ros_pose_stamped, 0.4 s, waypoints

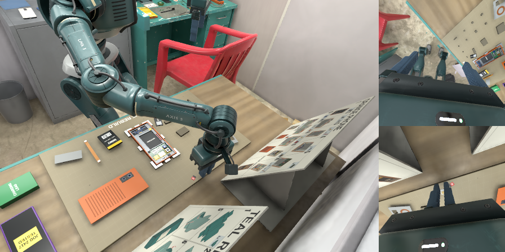R 566 -454 47, -2 -2 -100, -64 -76 3, 11. L 414 -48 273, 0 0 -100, 0 -100 0, 110. Base. Camera 543 -834 614, -9 69 -72, 96 25 12
right_pose: {position: {x: 0.5664, y: -0.4544, z: 0.0470}, orientation: {x: 0.939, y: -0.343, z: -0.006, w: 0.012}}
right_gripper: {position: 0.0112}
left_pose: {position: {x: 0.4141, y: -0.0477, z: 0.2731}, orientation: {x: 1.000, y: 0.001, z: 0.000, w: 0.000}}
left_gripper: {position: 0.1100}
base: {forward: 0.0000, left: 0.0000, turn_left: 0.000}

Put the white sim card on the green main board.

right_pose: {position: {x: 0.5050, y: -0.4353, z: 0.0478}, orientation: {x: 0.805, y: -0.583, z: -0.007, w: 0.112}}
right_gripper: {position: 0.0085}
left_pose: {position: {x: 0.4141, y: -0.0476, z: 0.2731}, orientation: {x: 1.000, y: 0.001, z: 0.000, w: 0.000}}
